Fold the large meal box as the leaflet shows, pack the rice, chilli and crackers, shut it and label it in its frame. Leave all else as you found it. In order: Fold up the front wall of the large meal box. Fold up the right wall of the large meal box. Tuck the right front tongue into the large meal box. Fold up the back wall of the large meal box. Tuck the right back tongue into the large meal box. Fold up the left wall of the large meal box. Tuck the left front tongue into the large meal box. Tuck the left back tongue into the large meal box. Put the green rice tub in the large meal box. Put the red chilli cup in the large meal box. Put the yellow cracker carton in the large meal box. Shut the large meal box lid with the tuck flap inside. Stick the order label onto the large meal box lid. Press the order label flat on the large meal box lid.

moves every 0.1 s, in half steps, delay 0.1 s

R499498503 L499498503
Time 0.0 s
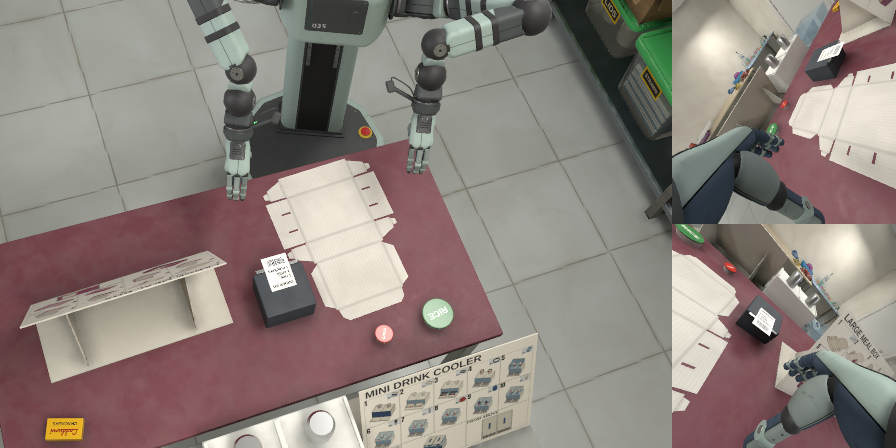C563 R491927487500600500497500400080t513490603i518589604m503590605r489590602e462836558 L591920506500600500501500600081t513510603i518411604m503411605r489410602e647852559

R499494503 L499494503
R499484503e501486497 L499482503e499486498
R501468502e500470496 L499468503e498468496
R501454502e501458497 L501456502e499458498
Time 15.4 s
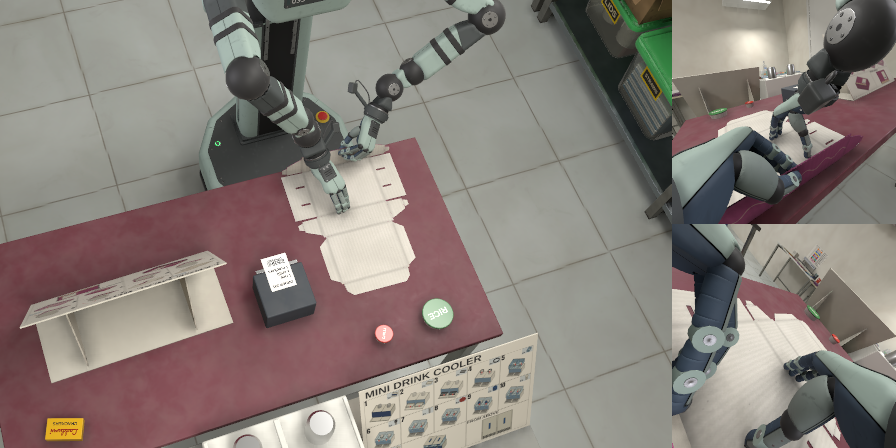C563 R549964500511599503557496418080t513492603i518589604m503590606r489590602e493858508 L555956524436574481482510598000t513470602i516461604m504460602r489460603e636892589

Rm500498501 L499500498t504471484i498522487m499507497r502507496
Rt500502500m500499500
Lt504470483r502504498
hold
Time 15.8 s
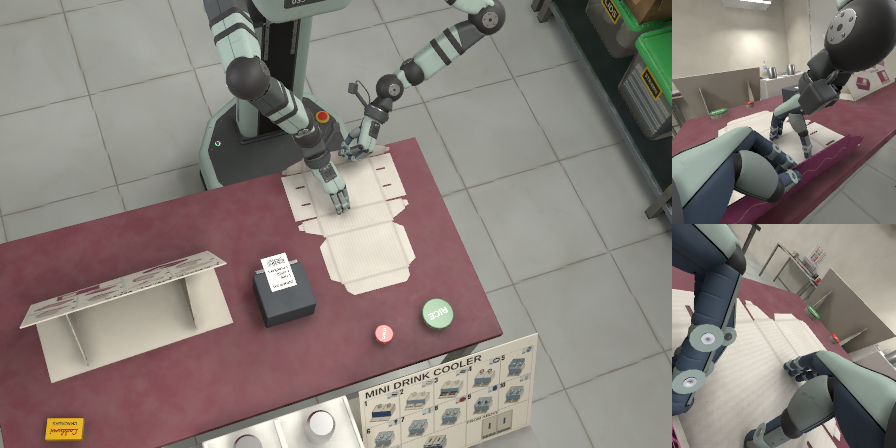C563 R549964500511599503557496418080t513492603i518589604m503590605r489590602e493858508 L555956524436574480482511598000t513470603i517462604m503462603r490462602e636892589

hold
hold
hold
hold
Rm499498502
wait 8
Rm500498501
hold
hold
hold
Lt503470483m502507495r501503498
hold
hold
hold
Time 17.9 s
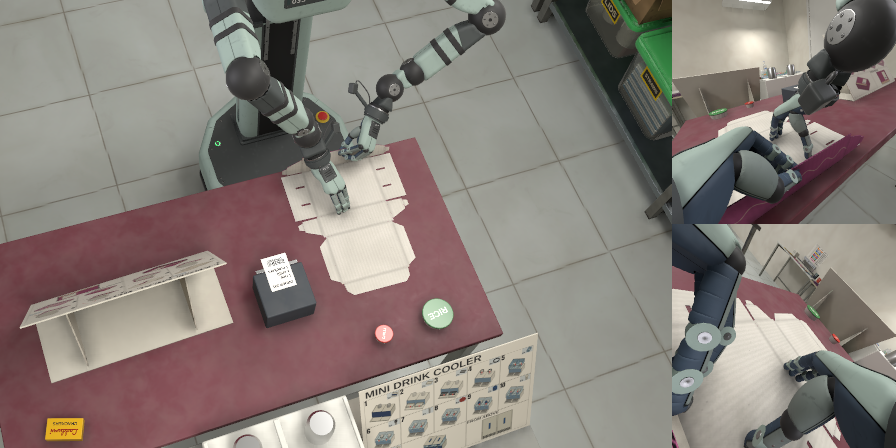C563 R549964500511599503557496418080t513492603i518589604m503590605r489590602e493858508 L555956524436574481482511598000t513470603i517462604m503462602r490462602e636892589

hold
R494472501505502502500
R491436500507504501500t499509503i500498501m500497501r500498500
R491436495508512498500t499511502i500495501m500495500r500495500 Li497522486m501506496r500502499
R484462494512522497500t500513501i500492501m500493499r500492500
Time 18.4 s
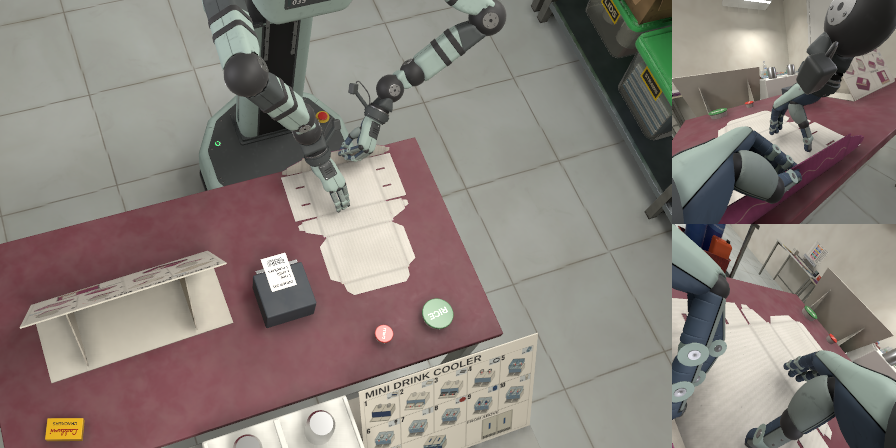C563 R549958499510599505556498417080t513494604i518589604m503588606r489590602e491852508 L555956524436574481482510598000t514470603i517462604m503462602r490462602e636892589

R480484489515530495500t500510499i500490500m500490499r500490500 L499496498502500499500
R477494489518532496500i500490500m500489500r500489500 L501490493503500501500
R476498487517532494500t500501500i500490500m500489500r500489500 L502490490503498501500
R478500486515532495500t500501500i500495500m500495500r500495500 L504494489
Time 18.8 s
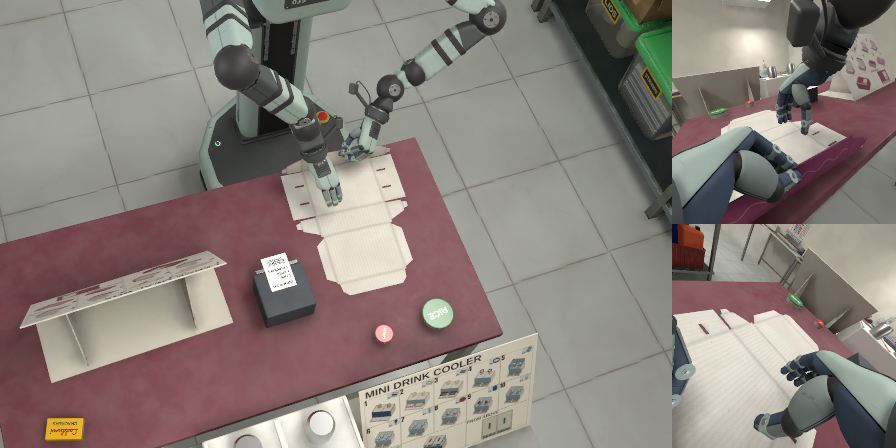C563 R545953498515598513539506408057t513508604i518577605m503578605r490579602e487849508 L555956523436574481482509598000t513470603i518462604m504462602r490462602e636891589

R477500489515532495500i500495500m500495500r500495500e478510495 L504494489
R478498490517532494500t500514499i500495500m500498500e473510495 L504496489500498500500
R477498489517532494500t500501500i500499500m500499500r500499500 L504496489
R477500489515534495500i500499500m500499500r500499500 L504496489503498501500
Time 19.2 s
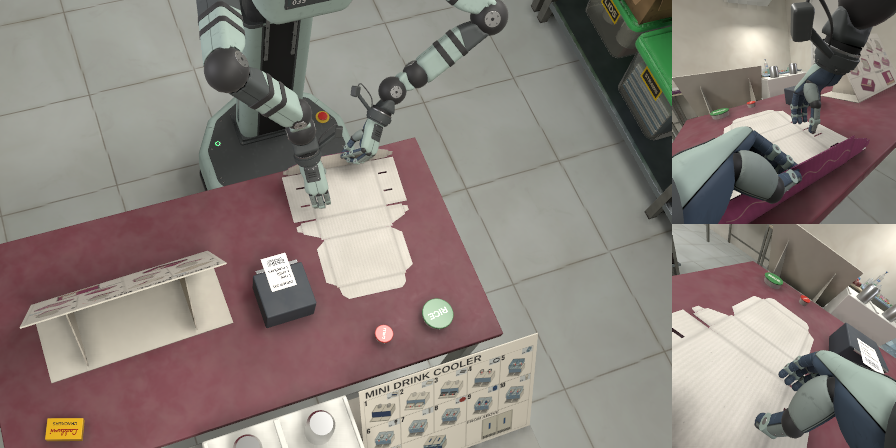C563 R541953495524595520516517403048t513510604i518570605m503571605r490571602e482850507 L556955521436574481481508598000t513470603i518462604m504461602r490462602e636890588

R477500489515534495500i500501500 L502488490504498500500
R477500489517532494500 L503480492507500501500
R477498489517532494500 L502472495509500500500
R477498489515532495500 L502468495509500500500
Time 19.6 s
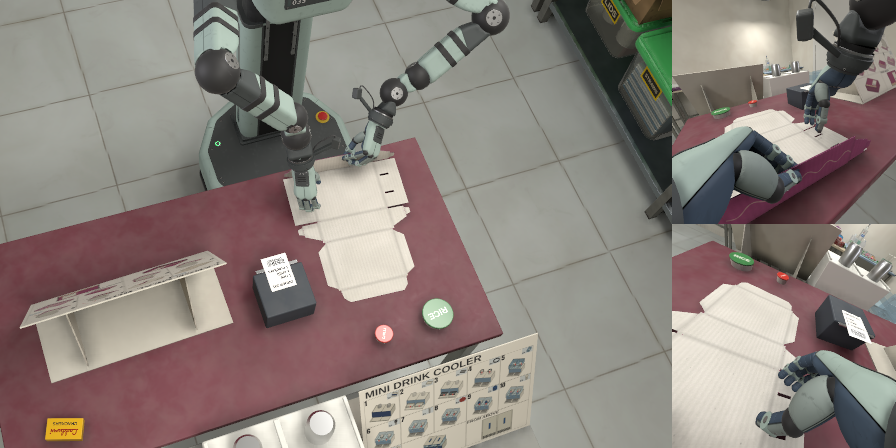C563 R536953492533591525492529405047t513510604i518570605m503570605r490571602e477851506 L557952518435574483480505598000t513470603i518462604m504461602r490462602e636887586

R478498490515532495500 L499478498505500502500e504488498
R476500491517532494500 L500492500503500501500
R477498493516534492500
R477498493515532495500
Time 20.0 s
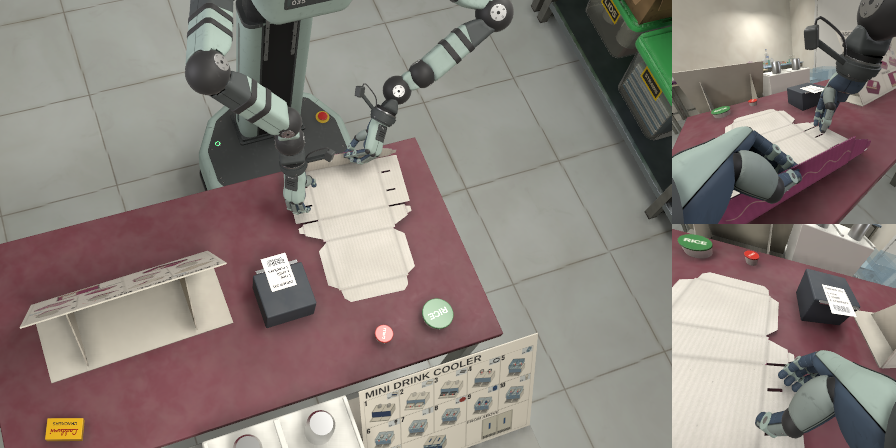C563 R532953490543586527471541414048t513509604i518570605m503570605r490570602e472852506 L558948517435574486480500598000t513470603i518462604m503461602r490462602e638884586

R477498497515532495500
R476498500517532494500
R475500503517532494500
R475498503517532494500
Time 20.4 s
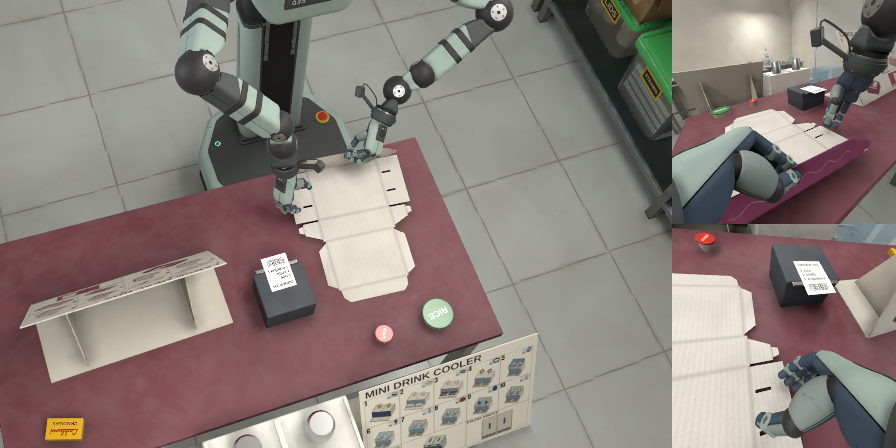C563 R527952489554581525453553429048t513509604i518570605m503570605r490570602e467852506 L558948517435574486480500598000t513470603i518462604m503461602r490462602e638884586

R473498504517532494500
R473498504515532495500
R475500503515532495500
R475498503517532494500
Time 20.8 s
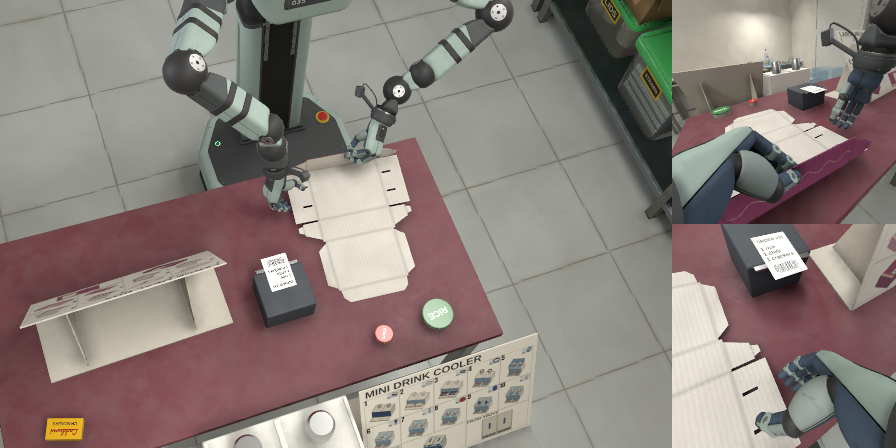C563 R522952489563575520441563449048t513509604i518570605m503570605r490570602e461853507 L558948517435575486480500598000t513470603i518462604m503461602r490462602e637884586

R475498503517532494500
R478498504515530495500
R486498504509520496500
hold
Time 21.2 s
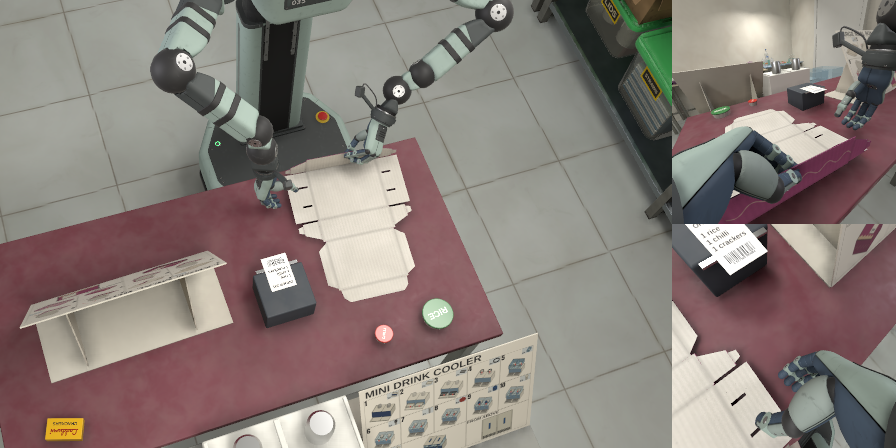C563 R517952489570571513434570473048t513509604i518570605m503570605r490570602e455855508 L557948517435575486480500598000t513470603i518462604m503461602r490462602e637884586

hold
hold
hold
hold
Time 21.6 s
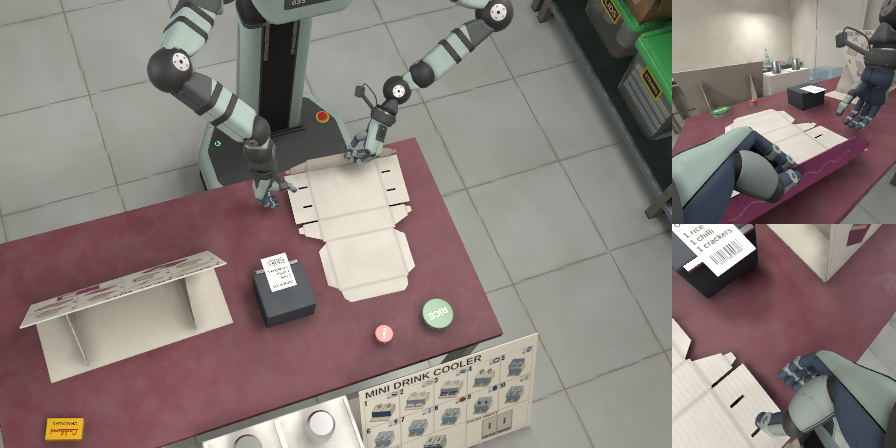C563 R517952489571570512434571476048t513509604i518570605m503570605r490570602e454855508 L558948517435575486480500598000t513470603i518462604m503461602r490462602e637884586

R500500500 L497498503
hold
hold
hold
R512526525500510500500
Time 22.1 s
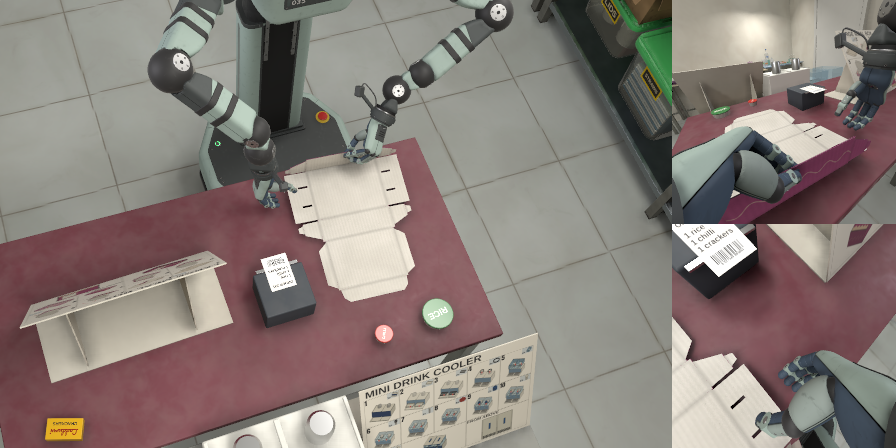C563 R517952489571570512434571475048t513509604i518570605m503570605r490570602e454855508 L557948517435575486480500598000t513470603i518462604m503461602r490462602e637884586

R525548546500518500500e526542490
R539536542
R544510524498506501500 L502502504
R535496515497504499500 L501512506496500500500
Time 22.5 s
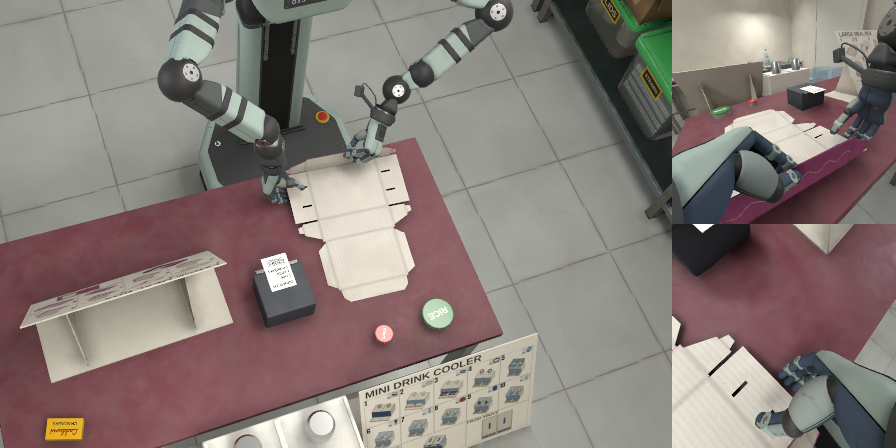C563 R523959495571570506432571481048t513509604i518570605m503570605r490570602e459860507 L557948517435575486480500598000t513470603i518462604m503461602r490462602e637883586

R525488511496504500500 L499524507491500500500
R521476508490504502500 L495538509488500499500
R527464505486504504500 L495542509488500497500t502470484i497523485m501507496r500502499
R536464506483502506500 L497532508490500498500
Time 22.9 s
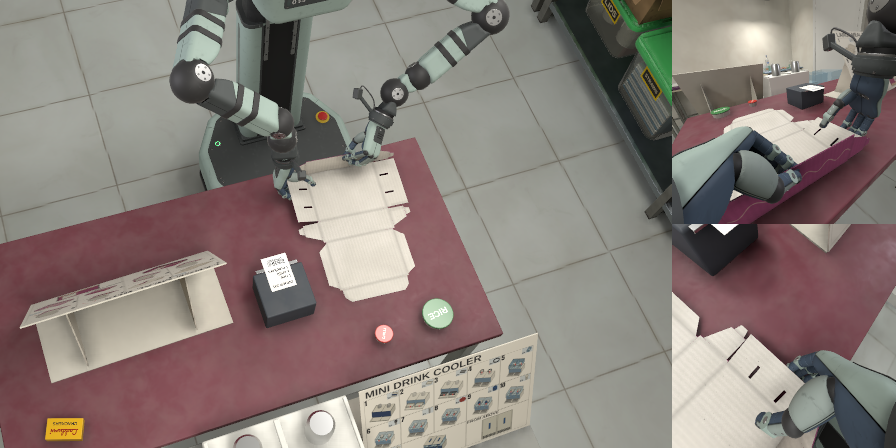C563 R529955497571571500431569479048t513509604i518571605m503570605r490570602e465859506 L557954519435574482480507598000t513470603i518462604m503461602r490462602e636888587

R544470509484500508500 L500514504
R547482511488492512500 L501508502499500498500
R546494514490484518500
R544504515493478523500 L500506504
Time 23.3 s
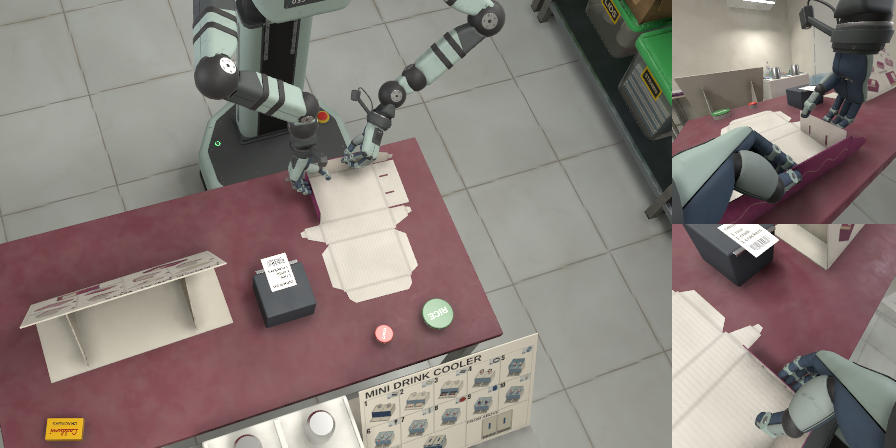C563 R538950498565576495427561469048t513509604i518570605m503571606r490571602e478855506 L557957519436574479480511597000t513470603i517462604m503462602r489462602e635892588

R543510513496474524500 L500506504499498498500
R542520514496474526500m500498499 L499508507497498499500
R539528517496476526500 L498508510497500497500
R533538515496480526500
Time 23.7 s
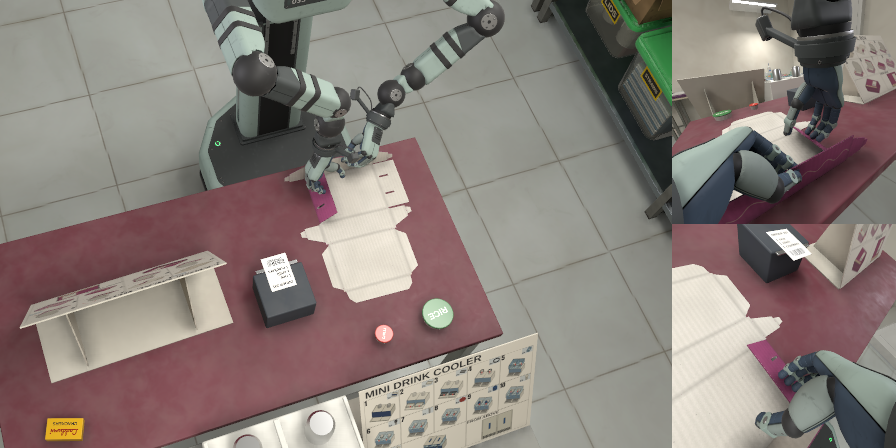C563 R547954501550586503424546454048t513509604i518570605m503570605r490570602e497855509 L557957519436573477479513597000t513470603i517462604m503462602r489462602e635892588

R527540512497484523500m500499500 L500506504499500498500
R514526507498490514500
R501504502499498503500m500500501
R486486498502508486500m500501501
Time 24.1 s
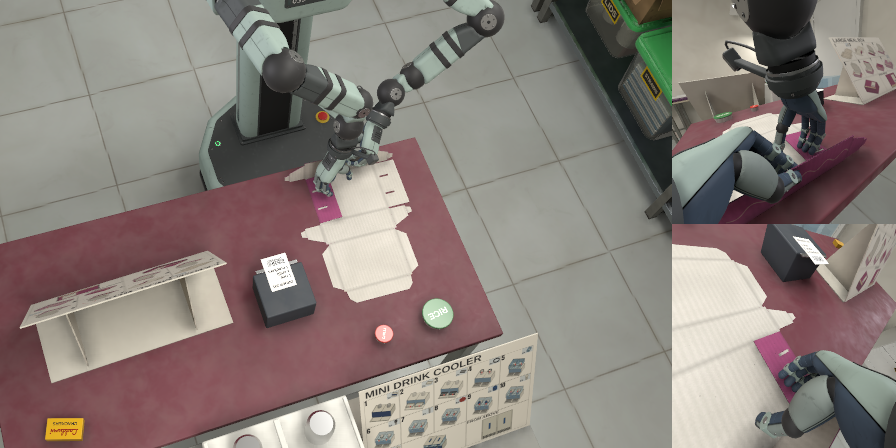C563 R551960503537593505423533445047t513509604i518570605m503568604r490570602e512860516 L557957520437573476480515597000t513470603i517462604m503462603r489462602e635893589

R472466493504516476500
R463458486503520472500m500501501
R460460485503522472500m500501500
R459464488505524473500e407486475
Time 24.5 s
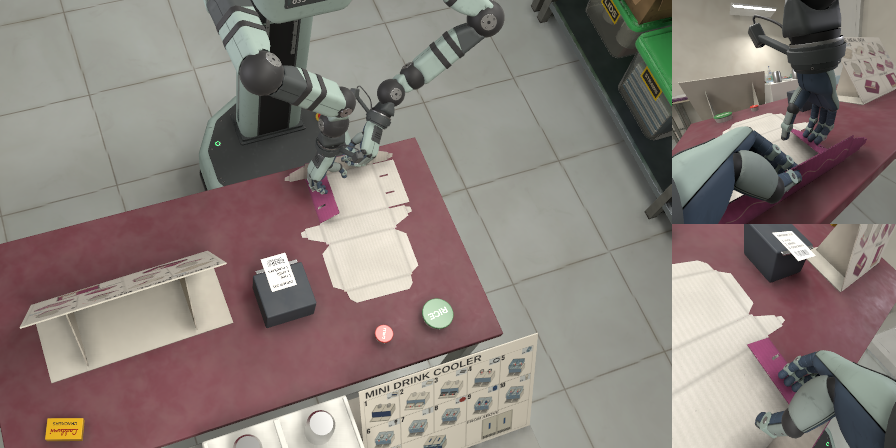C563 R546953501552585502424547455048t513509604i518570605m503569606r490570602e500856510 L557957520437573476480515597000t513470603i517462604m503462603r489462602e635893589

R455464488506524475500e403488481
R449452484505524478500e400480489 L499506503
R446444483504522480500
R463462491503512488500
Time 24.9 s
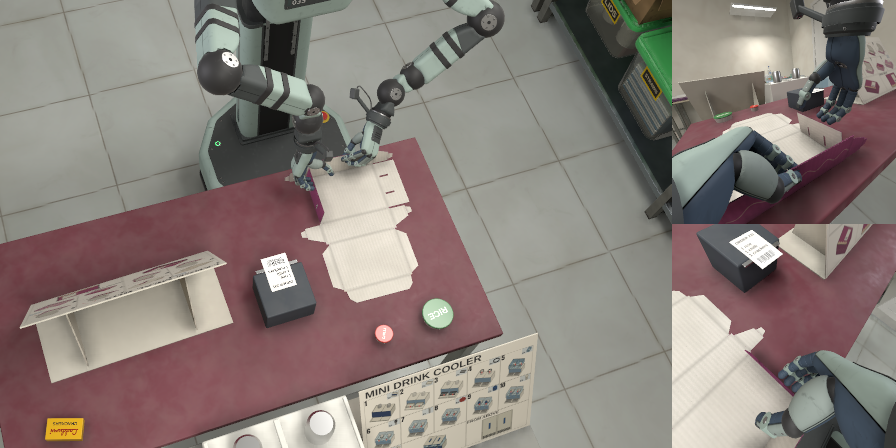C563 R537944498566575494427562471048t513509604i518570605m503570605r490570602e479852506 L557957520437573476480515597000t513470603i517462604m503462603r489462602e635893589

R487486500502504495500
Lm501508495r501501500
hold
hold
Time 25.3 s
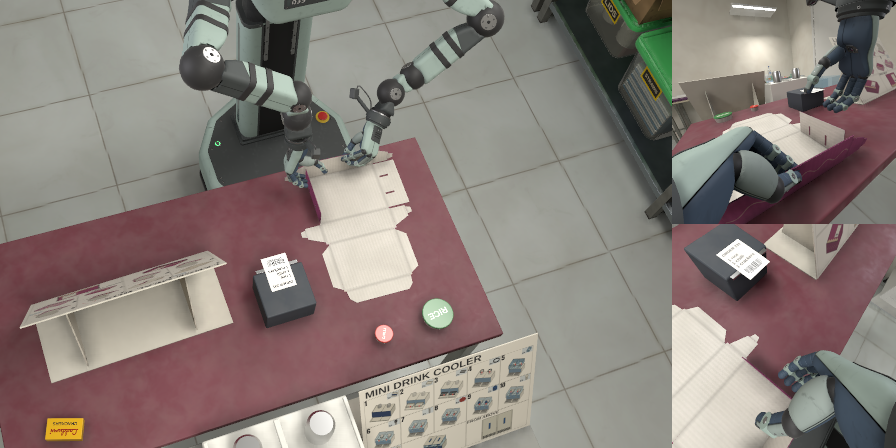C563 R534940497569572492429565474048t513509604i518570605m503570605r490570602e470849506 L557957520437573476480515597000t513470603i517462604m504462602r489461602e635893589

Lm500506496
R497500499
R497500499 L499506503
hold
hold
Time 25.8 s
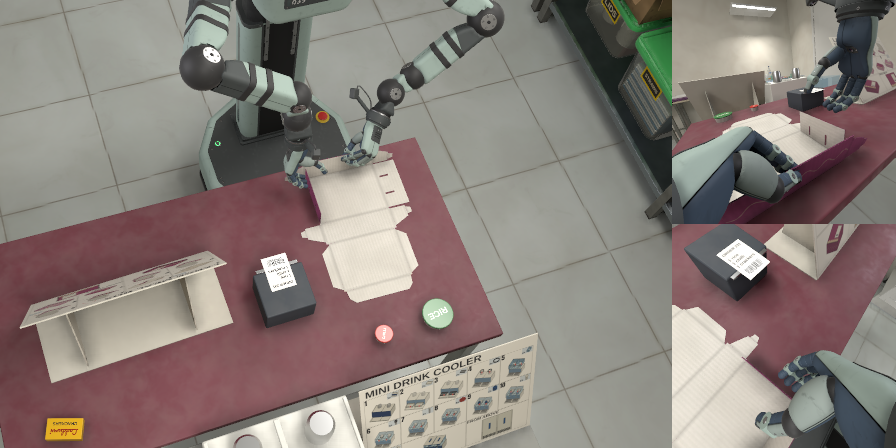C563 R534940497569572492429565474048t513509604i518570605m503570605r490570602e470849506 L557957520437573476480514597000t513470603i517462604m505462602r490461603e635893589

hold
Rt500498500i500503500m500496499r500499500
Rt500492501i498509501m500485491r500487496
Rt500485500i496515500m501469473r501469480
Rt500483499i496515498m501471466r502466464
Rt500487498i497510497m502483467r502477461
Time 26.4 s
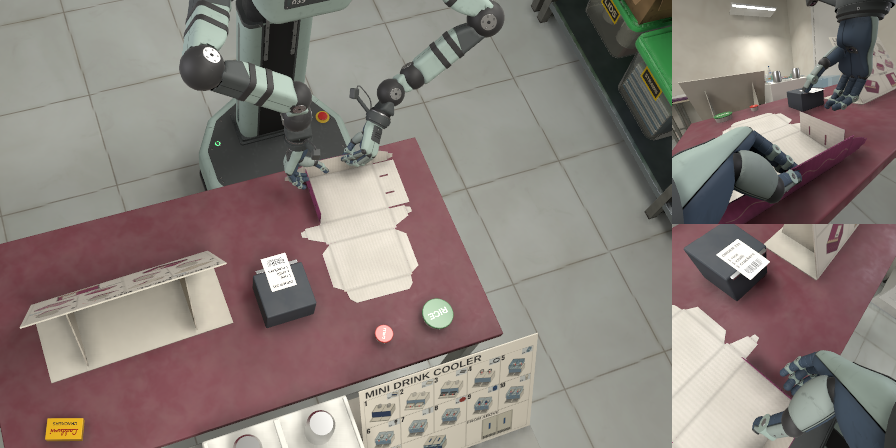C563 R534940497569572492429565474052t513502605i516579606m504554596r490556597e470849506 L557957520437573476480514597000t513470603i517462604m505462602r490461603e635893589

Rm501495481
R498500501
Rm500500497r500500495
R498500501498498501500t500501500i499498500r500500496 L498506501503500501500
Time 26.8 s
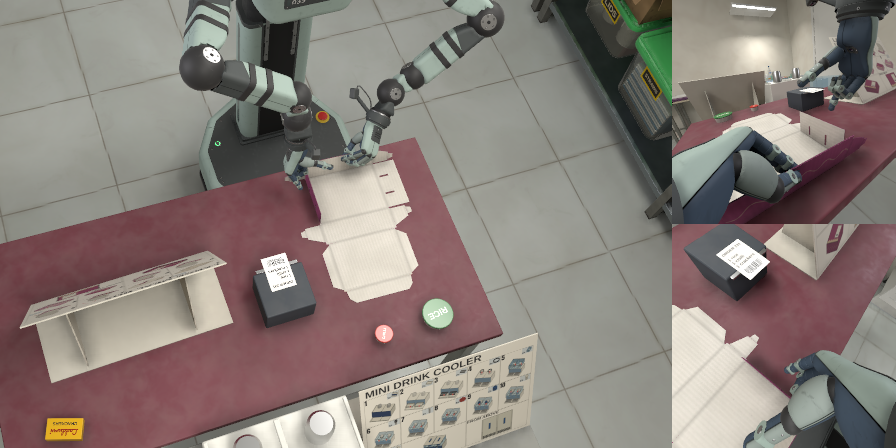C563 R534940497569572492429565474059t512490603i513585605m505537564r492534559e470849506 L557957520437573476480514597000t513470603i517462604m505462602r490461603e635893589

R495502503492486502500t500505501i499495500 L499506498515502504500
R494504505486474502500t500508501i500492500 L500506496526502508500
R492504506483468501500t500510501i500492499 L500506496520500506500
R489504505481468502500t500511501
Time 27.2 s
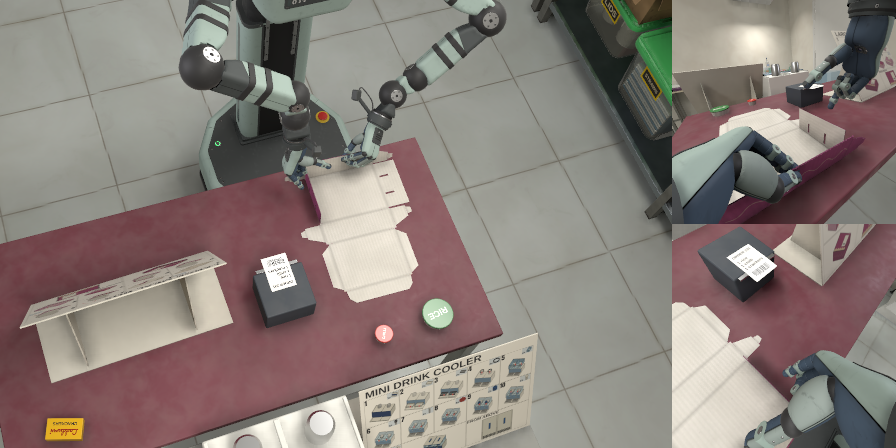C563 R533941497568573495431562463052t513494604i512579607m505537562r492534555e470849507 L557957519434573483480505598000t513470603i517463604m505461602r490461603e635890587

R490504507482468504500t500511500i500495499
R492504506482468504500t500512500i500493500 L498506505
R494504505481468502500t500510500i500491500
R491506504481468502500t500510500i500489500
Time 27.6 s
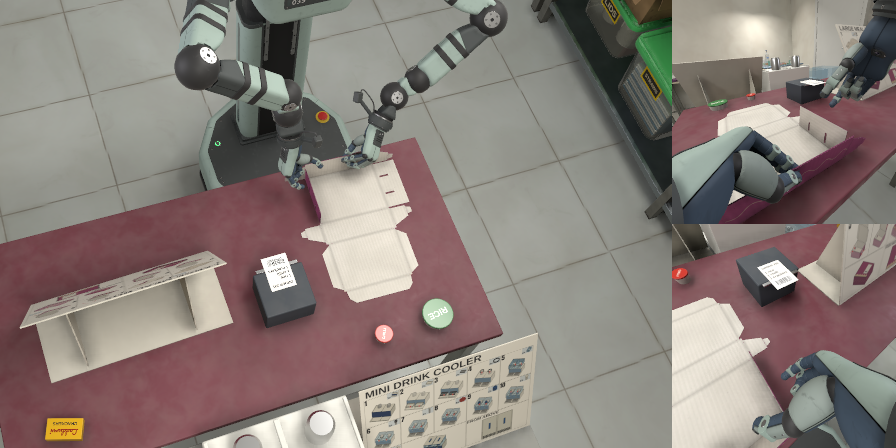C563 R532942498567574502441554440035t513507605i513571605m505537562r492534555e468849507 L557957519433573485480502598000t513470603i517463604m505461602r490461603e636889586

R492506506484468503500t500509500i500493500
R492504506484468503500t500508500i500495500
R492504506481466502500t500500499i500496500e466516502
R492504506481468502500t501513497i502483496m500500498r500500499
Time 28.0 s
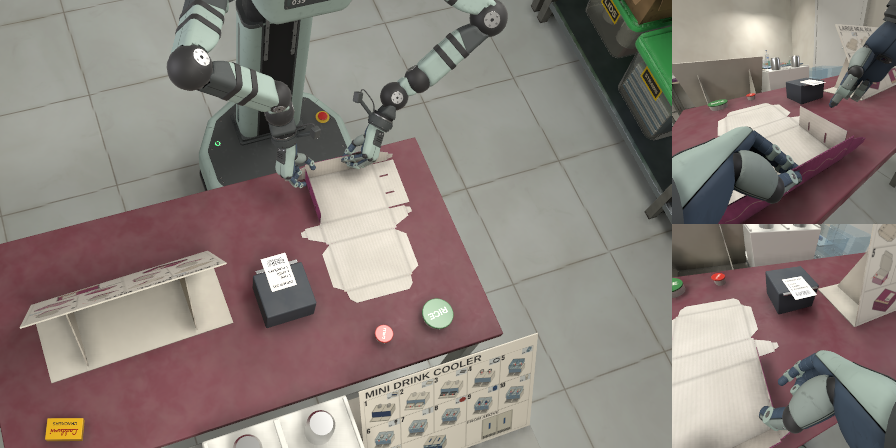C563 R530944500564577508458544421019t513517605i513561605m505537562r492534555e463850507 L557957519433573485480502598000t513470603i517463604m505461602r490461603e636889586

R492504506482468504500t500501500i500498500m500499500r500500501 Lm500506497r500503499
R492504506482468504500t501507499i501494499m500499500r500501500
R492504506481466502500t500497501i499507502m500500501r500500501
R492504506481466502500 Lt503469483m502508495
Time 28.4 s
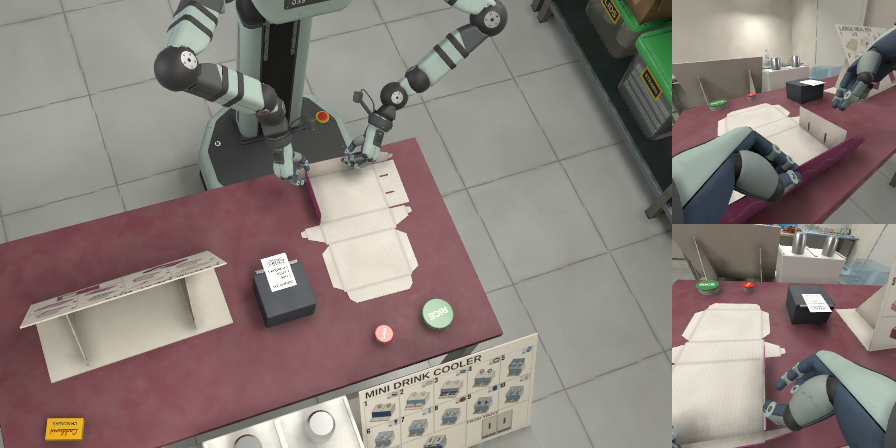C563 R528945501559580513478531408010t513523604i513554605m505536562r492534555e457853508 L557957519433573485480502598000t513471603i517463604m502461603r489461603e636889586

R493504508482468504500
R493504508482468504500
R494504507483466501500
R492504506481466502500
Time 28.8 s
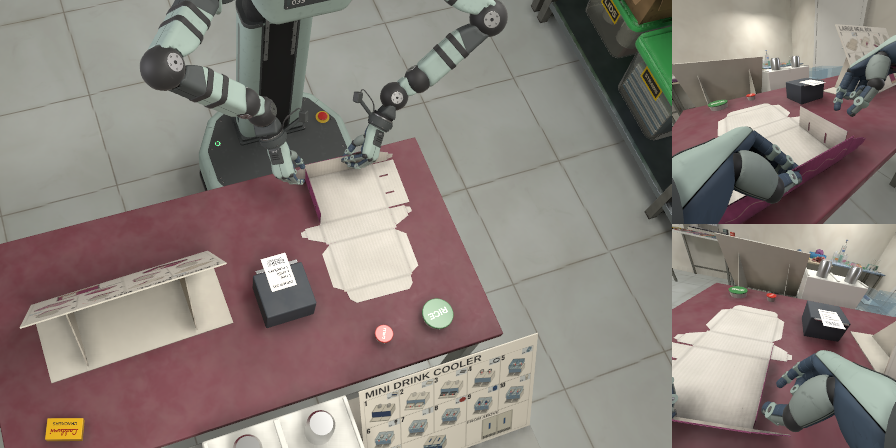C563 R527946502553583515501518402013t513521604i513558606m505537562r492534556e449856510 L557957519433573485480502598000t513470603i517463604m503461603r489461603e636889586

R492504506482468504500
R494504507482466504500
R494504507481466502500e474516510
R493506508481468502500e476516511 Le499506503
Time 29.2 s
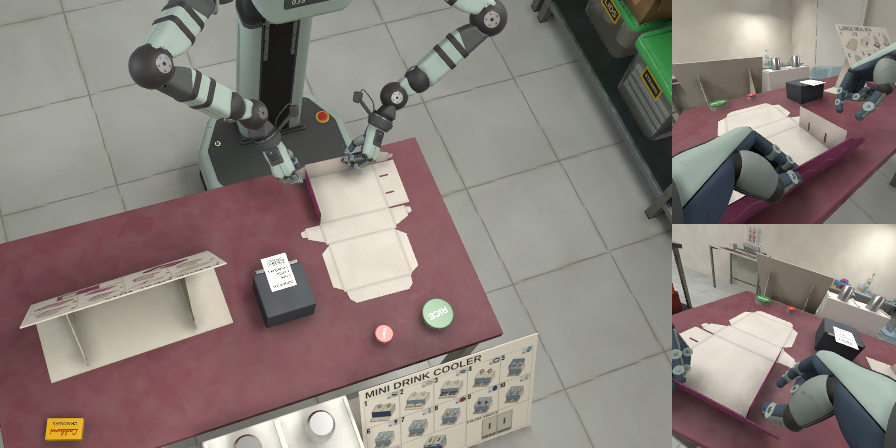C563 R525947503547587517525505403013t513521604i513558606m505537562r492534556e444858512 L557957519433573485480502598000t513470603i517463604m503461603r489461603e636889586

R493506508482468504500e481510507
R493504508482466504500e485506507
R493504508481466502500
R492506506481468502500
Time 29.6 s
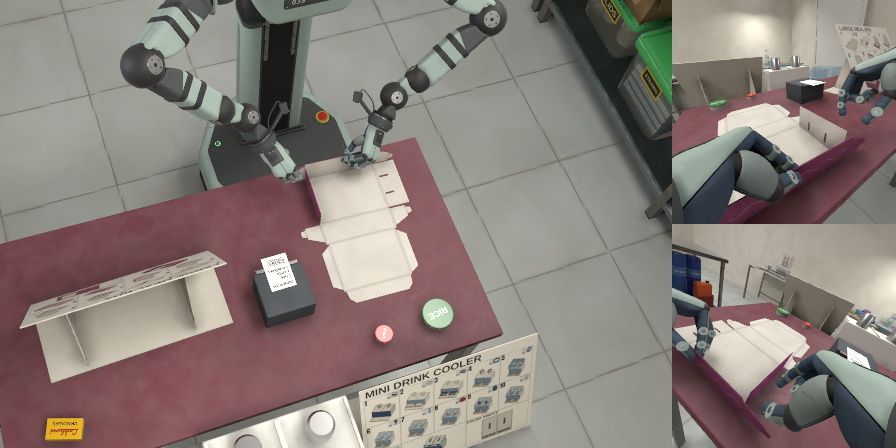C563 R524949505541590516548494413013t513521604i513558606m505537562r492534556e439861514 L557957519433573485480502598000t513471603i517463604m503461603r489461603e636890587

R493504508482468504500
R494504507482468504500
R494504507484468503500
R493506510484466503500
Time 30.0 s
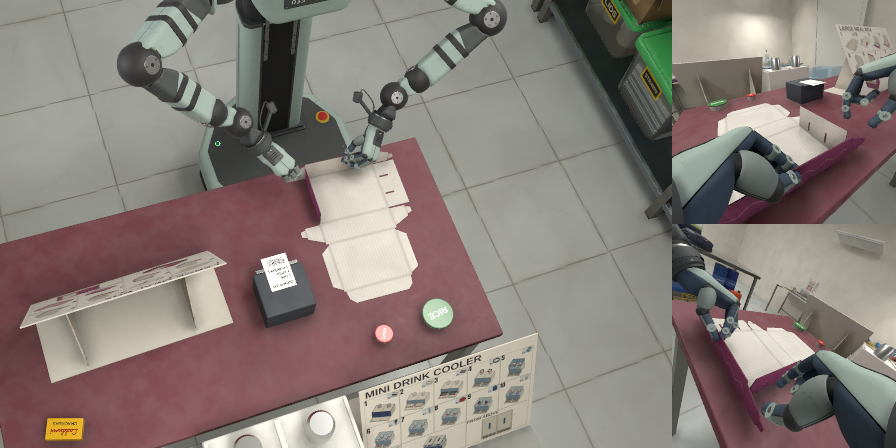C563 R522950506535593513568484428013t513521604i513558606m505537562r492534556e438861514 L557957519433573485480502598000t513471603i517463604m503461603r489461603e636890587

R493504510482468504500
R494504507482470504500
R495502504489480501500
hold
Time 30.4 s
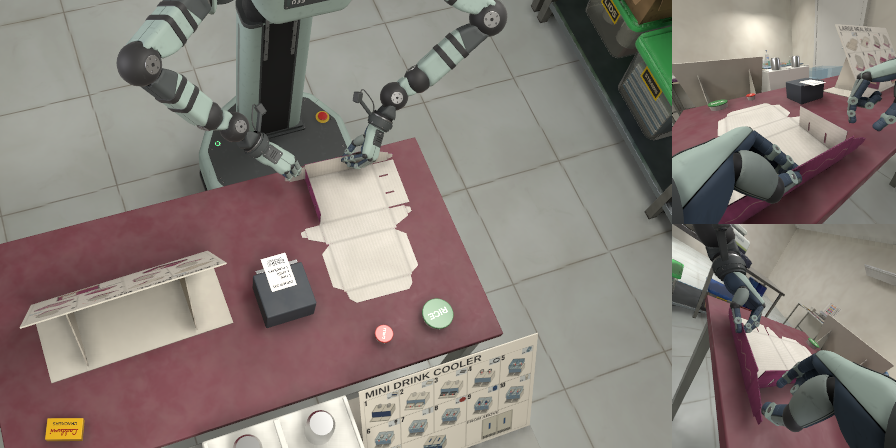C563 R520951507530595509584479449013t513521604i513558606m505537562r492534556e438860514 L557957519433573485480502598000t513471603i517463604m503461603r489461603e636890587

R499500503500500500500 Li497521486m501507496r501504498
hold
hold
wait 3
R501498502
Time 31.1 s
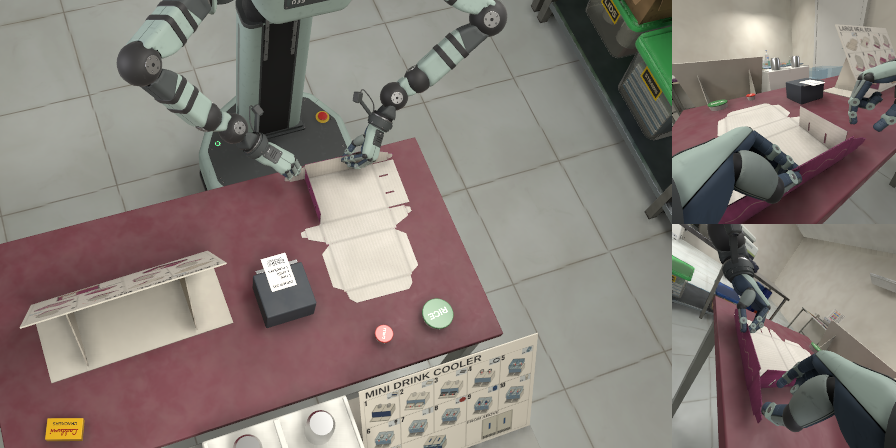C563 R520951508529595508585478452013t513521604i513558606m505537562r492534556e438860514 L557957519433573485480502598000t513471603i517463604m503461603r489461603e636890587

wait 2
R501500502
hold
R501506502500498500500 L499506503510500502500
R502520499502496499500 L502508499523500507500
R504530498502496499500 L502508499525500506500
R502532499
